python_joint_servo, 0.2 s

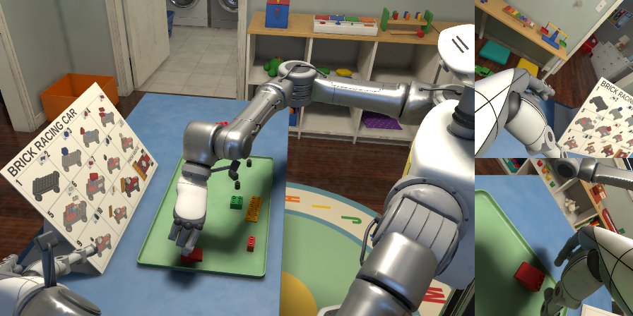R joints 95 10 -75 88 97 -47 -36, 502 312 815, 25 17 -95, -56 83 0, 24, tips 15 23 123, 17 79 124, 7 47 80, -11 43 71. L joints 10 62 44 85 -94 84 -126, 537 579 995, 47 -79 -40, -77 -59 26, 104, tips 9 10 133, 25 -112 135, 6 -113 135, -11 -113 131. Torso joints 513. Camera 88 778 1459, 43 -71 -56, -85 -53 2
right.servo_j([1.649, 0.168, -1.317, 1.541, 1.698, -0.818, -0.623])
right.gripper.move(0.024)
right.move_thumb(0.015, 0.023, 0.123)
right.move_index(0.017, 0.079, 0.124)
right.move_middle(0.007, 0.047, 0.080)
right.move_ring(-0.011, 0.043, 0.071)
left.servo_j([0.168, 1.081, 0.775, 1.490, -1.636, 1.468, -2.194])
left.gripper.move(0.104)
left.move_thumb(0.009, 0.010, 0.133)
left.move_index(0.025, -0.112, 0.135)
left.move_middle(0.006, -0.113, 0.135)
left.move_ring(-0.011, -0.113, 0.131)
torso.move(0.513)

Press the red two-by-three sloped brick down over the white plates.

right.servo_j([1.621, 0.160, -1.348, 1.539, 1.673, -0.791, -0.627])
right.move_thumb(0.016, 0.023, 0.123)
left.servo_j([0.159, 1.068, 0.776, 1.495, -1.640, 1.462, -2.203])
torso.move(0.521)
